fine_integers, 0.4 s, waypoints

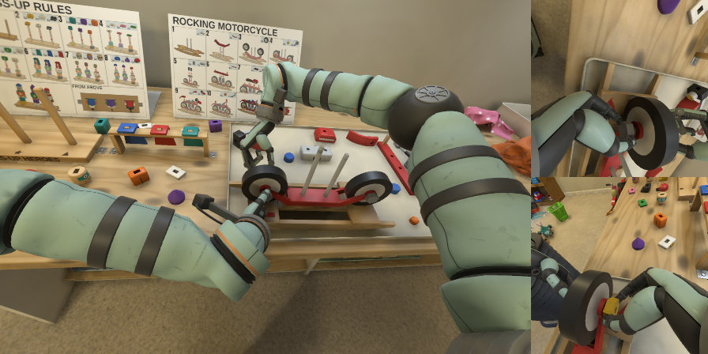R 541 -214 96, -79 -8 -61, 30 81 -50, 13, tips 13 21 105, 13 55 105, 5 37 53. L 472 -191 94, 69 -72 0, -4 -4 100, 9, tips 13 -24 104, 13 -55 105, 6 -38 53. Base. Head -25 31. Camera 236 -39 455, 58 -36 -73, -40 -91 13
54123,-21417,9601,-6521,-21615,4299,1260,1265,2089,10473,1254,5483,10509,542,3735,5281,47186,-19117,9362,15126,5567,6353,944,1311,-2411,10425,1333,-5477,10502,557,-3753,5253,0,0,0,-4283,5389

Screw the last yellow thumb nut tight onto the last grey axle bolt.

53798,-21338,9589,-6519,-21598,4298,0,1369,3488,10159,1473,4126,10138,541,3692,5321,47201,-19099,9363,15122,5568,6352,0,1374,-3703,10030,1483,-4230,10122,558,-3755,5245,6,21,1,-4261,5389
